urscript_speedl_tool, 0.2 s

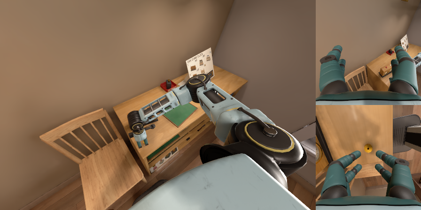R -98 620 261, 0 100 0, 40 0 -92, 32, tips 19 -24 131, 19 24 131, -19 24 131, -19 -24 131. L -375 113 132, 7 14 99, 100 1 -7, 112, tips 19 66 131, 19 -66 131, -19 -66 131, -19 66 131. Base. Head -33 48. Camera 674, 0 75 66, 100 0 0

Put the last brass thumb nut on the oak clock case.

speedl(in_tool([-0.002, 0.001, 0.004, 0.00, 0.00, 0.00]), a=5) # right
rq_move(182) # right
set_thumb([0.000, 0.000, 0.000]) # right
set_index([0.000, 0.000, 0.000]) # right
set_middle([0.000, 0.000, 0.000]) # right
set_ring([0.000, 0.000, 0.000]) # right
speedl(in_tool([0.001, 0.002, -0.001, 0.00, 0.00, 0.00]), a=5) # left
rq_move(0) # left
set_thumb([0.000, 0.000, 0.000]) # left
set_index([0.000, 0.000, 0.000]) # left
set_middle([0.000, 0.000, 0.000]) # left
set_ring([0.000, 0.000, 0.000]) # left
set_base([0.000, 0.000, 0.00])
set_head([0.00, 0.00])
